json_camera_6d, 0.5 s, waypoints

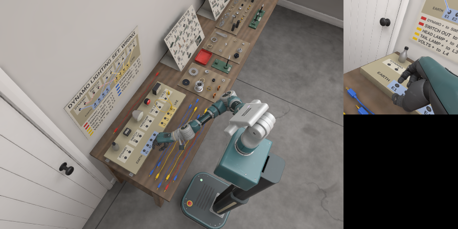R -87 206 1461, -39 67 64, -92 -32 -23, 13, tips 14 28 124, 15 67 125, 6 44 74, -10 41 66, -22 39 60. Base. Camera 1482, 2 -46 -89
{"arm": {"position": [-0.087, 0.206, 1.461], "rotation": [-0.056, 0.672, -0.738, -0.919, -0.325, -0.225], "gripper": 0.013, "thumb": [0.014, 0.028, 0.124], "index": [0.015, 0.067, 0.125], "middle": [0.006, 0.044, 0.074], "ring": [-0.010, 0.041, 0.066], "little": [-0.022, 0.039, 0.060]}, "base": [0.000, 0.000, 0.000]}

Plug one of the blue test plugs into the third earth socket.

{"arm": {"position": [-0.113, 0.327, 1.467], "rotation": [-0.356, 0.377, -0.855, -0.880, -0.443, 0.171], "gripper": 0.013, "thumb": [0.014, 0.028, 0.124], "index": [0.015, 0.067, 0.125], "middle": [0.006, 0.044, 0.074], "ring": [-0.010, 0.041, 0.066], "little": [-0.021, 0.039, 0.060]}, "base": [0.000, 0.000, 0.000]}
